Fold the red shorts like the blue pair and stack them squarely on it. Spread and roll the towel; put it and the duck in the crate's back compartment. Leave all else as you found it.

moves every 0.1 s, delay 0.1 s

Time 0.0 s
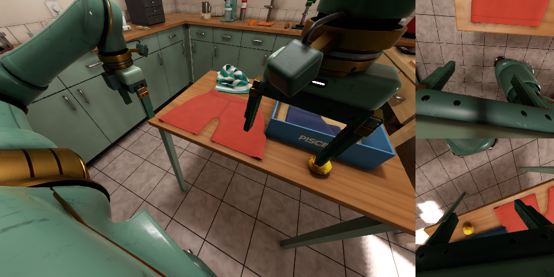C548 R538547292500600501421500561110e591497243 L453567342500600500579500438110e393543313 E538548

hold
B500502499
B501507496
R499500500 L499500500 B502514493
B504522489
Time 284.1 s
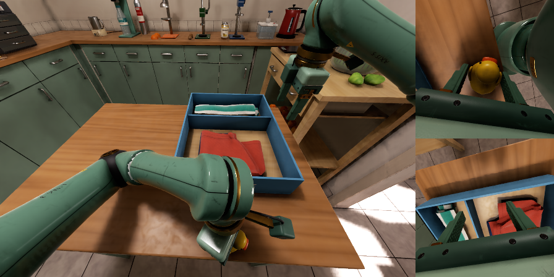C546 R565561342500600507496507400080e610533289 L518598268516598490447500415062e450576299 E503546

hold
L500500499500500500495
hold
L500499499500500500495
hold
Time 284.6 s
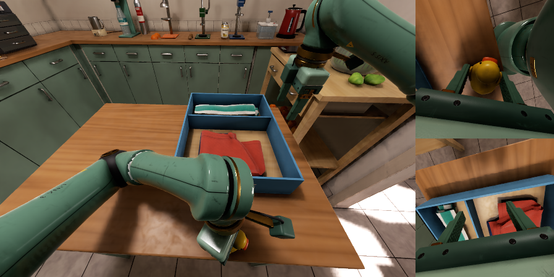C546 R565561342500600507496507400080e610533289 L518598268516598490447500415054e450576299 E503546

L500499500500500500496
hold
hold
L499500499500500500505
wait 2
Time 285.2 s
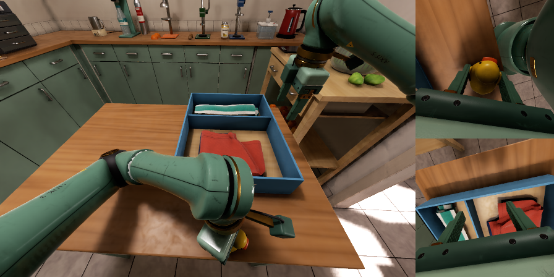C546 R565561342500600507496507400080e610533289 L518598268516598490447500415054e450576299 E503546

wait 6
L500496501
L500492503
L500491504
L500491503
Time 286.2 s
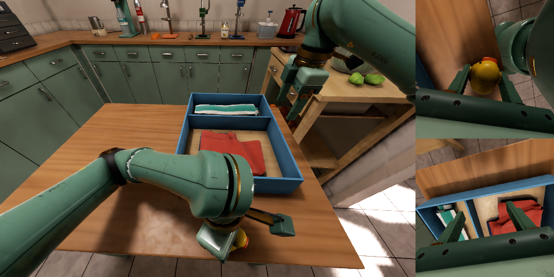C546 R565561342500600507496507400080e610533289 L518596269516598490447500415053e450573300 E503546

L499491503
L499491503
hold
hold
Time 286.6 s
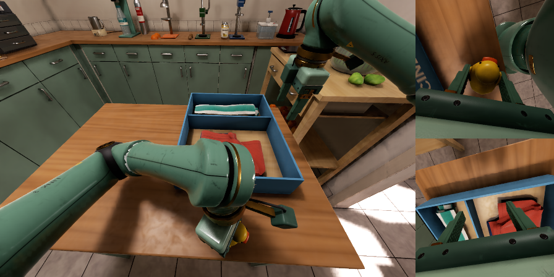C546 R565561342500600507496507400080e610533289 L518593270516598490448500415053e450570302 E503546

hold
L500486501500498500500
L500472502500497500500e504473509
L499467504500497500500e503468510
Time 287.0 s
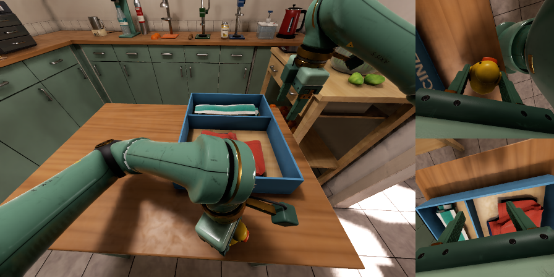C546 R565561342500600507496507400080e610533288 L518589271517598490449500414053e450564303 E503546

L499469505500497501500e501470508
L498472507500496501500
L499475508500496500500
L498481509500496500500
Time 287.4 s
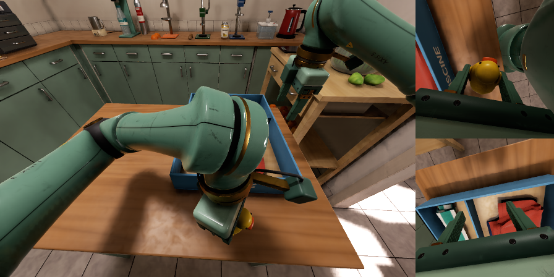C546 R565562343500600507496507400080e609533289 L517577274517598491454500411053e450553307 E503546

L498486511500495500500
L499490513500491500500
L499493514500486500500
L498495518500484500500e491495501
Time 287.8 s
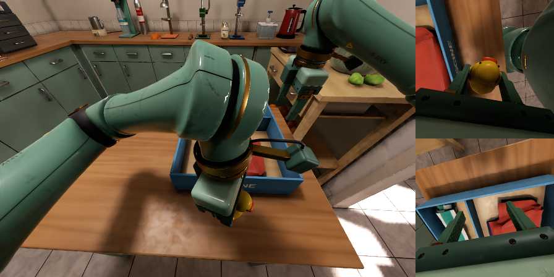C546 R565562343500600507496507400080e609533289 L517571279518598493464500407053e447547307 E503546

L497497522500484500500
L497497525500483500500
L497496528500483500500
L497496530500483500500
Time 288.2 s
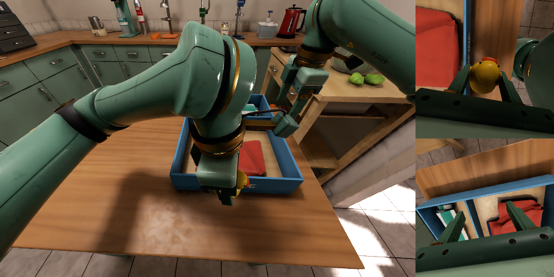C546 R565561342500600507496507400080e610533288 L516569288519598497488500401053e442545307 E503546

L497497532500483500500e492497500
L497498533500483501500e494499500
L497498535501483501500
L497498536501483500500
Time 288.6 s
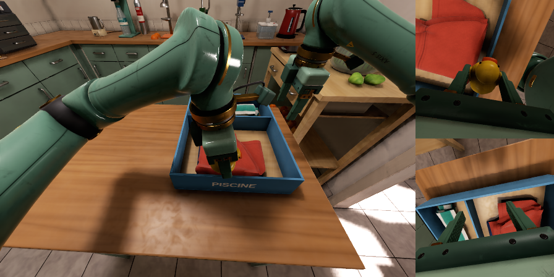C546 R565561342500600507496507400080e610533288 L514568302519598502513499401053e439543307 E503546

L496498535501483500500
L496499535500484500500
L497499535500484500500e501500500
L497499534501483500500e503501500
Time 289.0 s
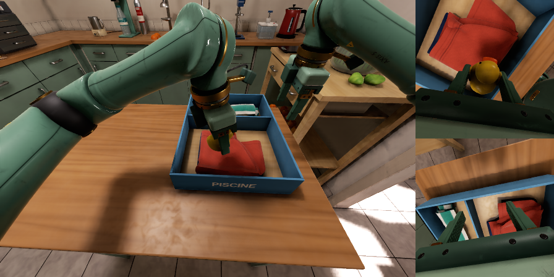C546 R565561342500600507496507400080e610533288 L513567318518598506536499407053e438542307 E503546

L497499532501483500500
L497499532501482500500
L497501532500481500500
L497502533500480500500
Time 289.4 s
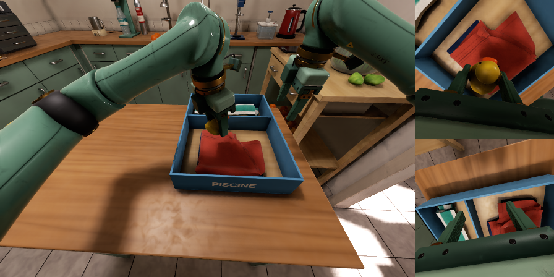C546 R565561343500600507496507400080e610533289 L511567332515598511559500419053e439541307 E503546

L496502535501480500500
L496502535501481500500
L496503535501481500500e514501501
L496504534500480500500
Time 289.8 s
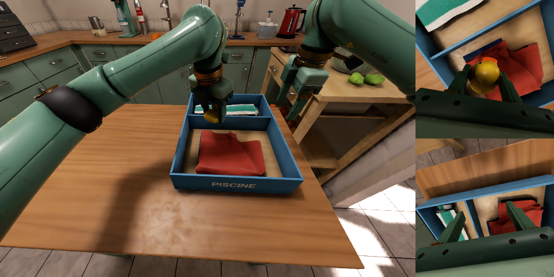C546 R565561343500600507496507400080e610533289 L509568347511598515580500440053e444539308 E503546

L497505532500480500500
L498504530501480500500
L498505527501480500500
L499505523501480500500
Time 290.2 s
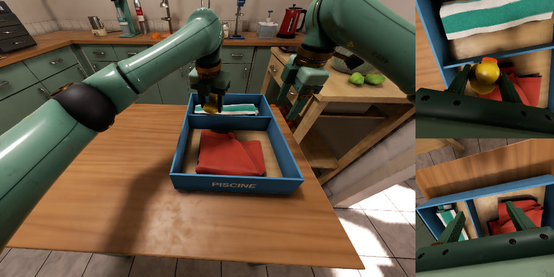C546 R565561342500600507496507400080e610533288 L507570361507598517594500466053e452538307 E503546

L500506518501482500500
L502506514501486500500
L502507511501490500500
L501509508500493500500
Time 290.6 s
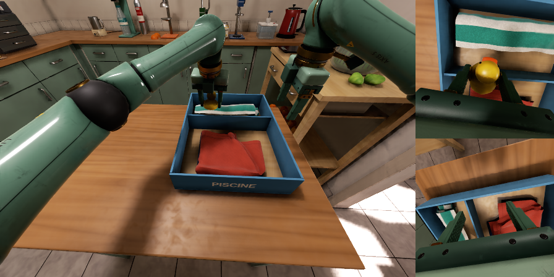C546 R565561342500600507496507400080e610533288 L507573369502598519599500489053e459537306 E503546

L501510506500494500500
hold
L501501500501498500500
hold
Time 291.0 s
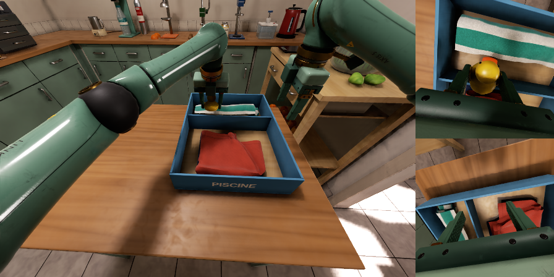C546 R565561342500600507496507400080e609533288 L507576371501598519600500496053e461537306 E503546

L500499499500500500500
hold
hold
hold
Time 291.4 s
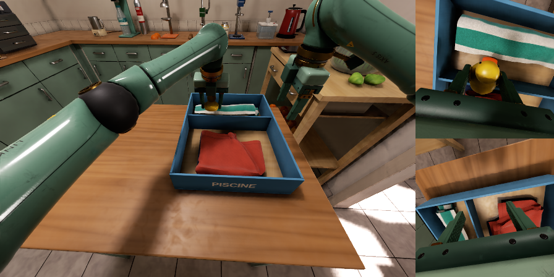C546 R565561342500600507496507400080e610533288 L507576371501598519600500496053e462537306 E503546

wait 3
L500499499
hold
hold
L500504503
L500510506
L501515505
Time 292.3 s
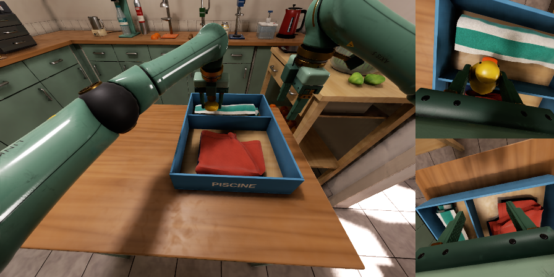C546 R565561342500600507496507400080e610533289 L507577372501598519600500496053e463538306 E503546

L501518501
L500522499
L499524499
L500522499
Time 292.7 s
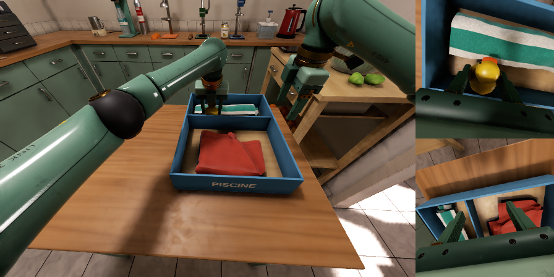C546 R565561342500600507496507400080e610533288 L507586373501598519600500496053e463543306 E503546

L500519499
L500515499
L500511499
L500508499
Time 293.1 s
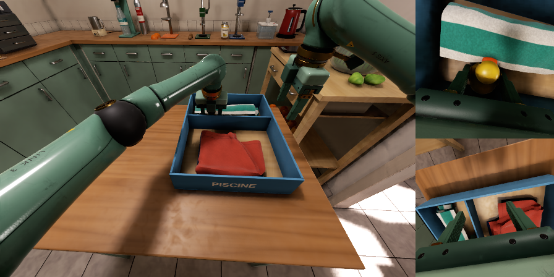C546 R565561342500600507496507400080e610533288 L507594373501598519600500496053e462547305 E503546

L500506499
L500506499
L500507499499500500510
hold
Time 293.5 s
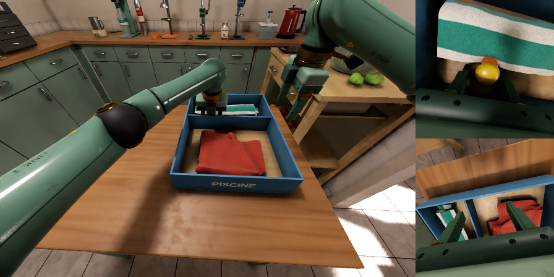C546 R565561343500600507496507400080e610533289 L507595373500598520600500496054e462547306 E503546

L500507499499500500509
hold
L500500500500500499507
hold
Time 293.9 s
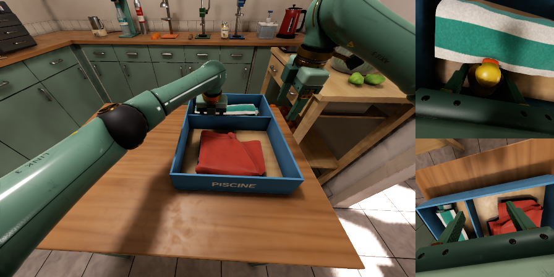C546 R565561342500600507496507400080e610533289 L507596373500598519600501496065e463548306 E503546

L499500500500500499506
hold
L499501500500500500500
hold
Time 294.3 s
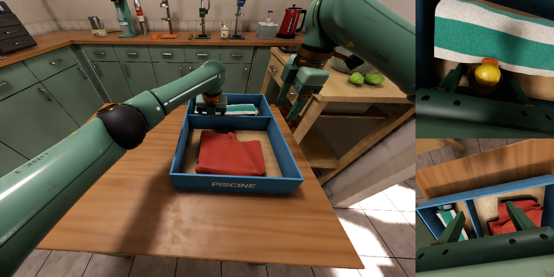C546 R565561342500600507496507400080e609533289 L507596373501598519600500496075e462548305 E503546

hold
R500498498 L499490499
R500496496 L499480499500500500503
R501494494 L500472499
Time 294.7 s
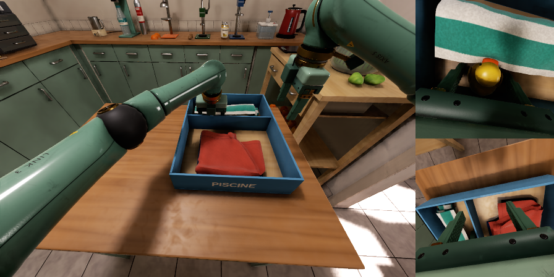C546 R565561342500600507496507400080e610532288 L507594372500598519600500496078e462546305 E503546

R501494493 L500470498
R501495493 L500467497
R501496493 L499464496
R502495492 L499464495
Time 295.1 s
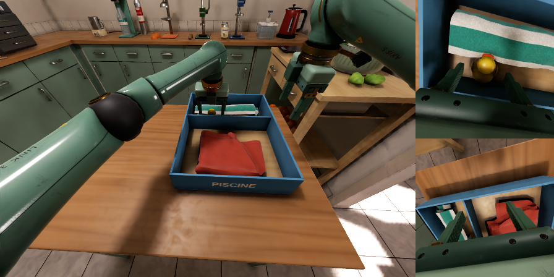C546 R565559339500600507496507400080e612530287 L507581372500598519600500496078e462539306 E503546

R502495492 L499466493500501500503
R502495492 L498471491500502500500
R502494491 L497475489499503501500
R502494491 L495477486499504501500
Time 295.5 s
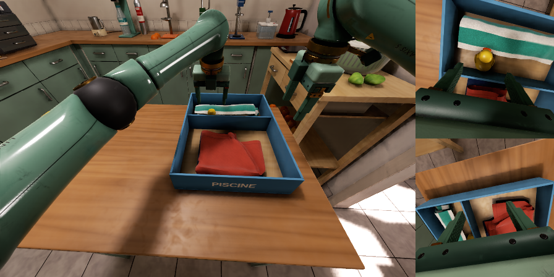C546 R566557336500600507496507400080e614529285 L506567368501598519600500495081e460533306 E503546

R502494490500500500503 L493478483499504501500
R502495489e506491493 L490479480499504501500e478488501
R503495489e507491492 L488480476498504501503
R504494488e507492492 L486481473498504501500
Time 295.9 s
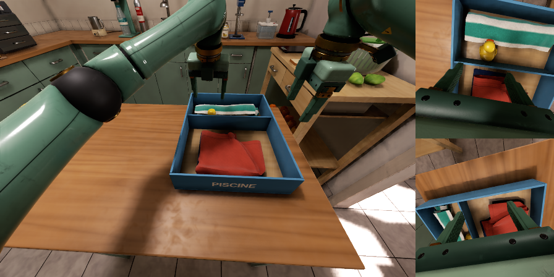C546 R567555332500600507496507400083e617526282 L503559361501598518599501489083e451529307 E503546

R504494488 L484484471498504501500
R503494488 L482486468498504501500
R504494487 L481488464498503501500
R504494486 L479492462498503501500
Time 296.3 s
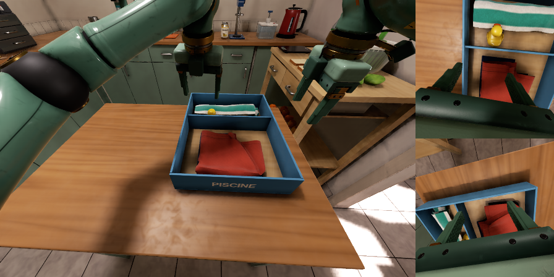C546 R569553328500600507496507400083e620524279 L497552348500599516599502483084e437524306 E503546

R504494487e507488489 L480495463498504501500
R502496492 L486498475
hold
R501500499
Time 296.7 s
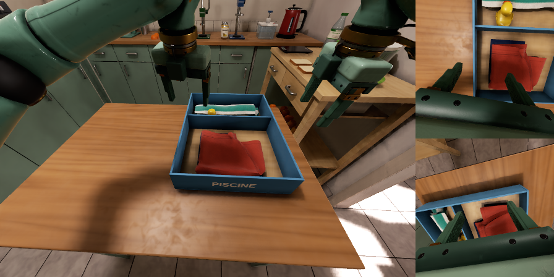C546 R570551324500600507496507400083e622520276 L491551336501599515598503479084e428521303 E503546

hold
hold
hold
hold
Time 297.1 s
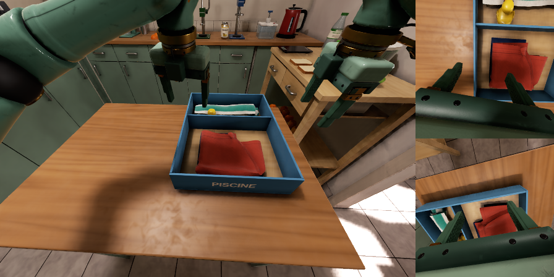C546 R570551323500600507496507400083e622520275 L491551336500599514598503479084e428521303 E503546

L500499499
hold
hold
hold
hold
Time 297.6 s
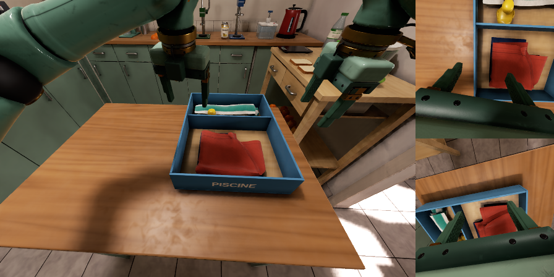C546 R570551323500600507496507400083e622520275 L491551336500599514598503479084e428521303 E503546

hold
hold
hold
hold
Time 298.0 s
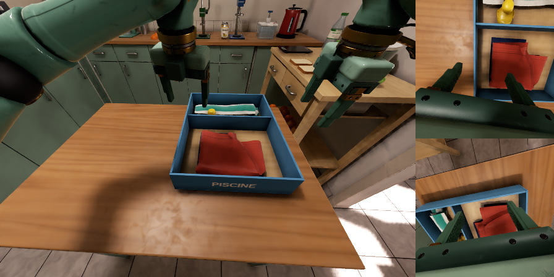C546 R570551323500600507496507400083e622520275 L491551336500599514598503479084e428521303 E503546

hold
hold
hold
hold
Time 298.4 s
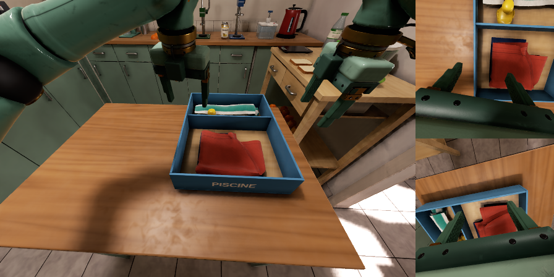C546 R570551323500600507496507400083e622520275 L491551336500599514598503479084e428521303 E503546

done
